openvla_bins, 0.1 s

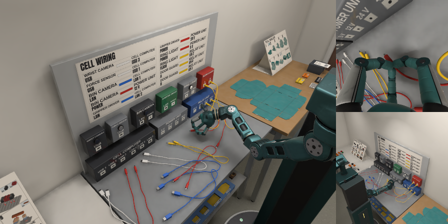R 161 108 1396, -56 62 55, 82 51 27, 1, tips 0 -6 133, 9 5 137, -9 5 137. Base. Camera 976, 1 -79 -61

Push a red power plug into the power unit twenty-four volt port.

128 127 127 128 128 128 0 128 129 127 126 127 127 130 127 127 128 128 128
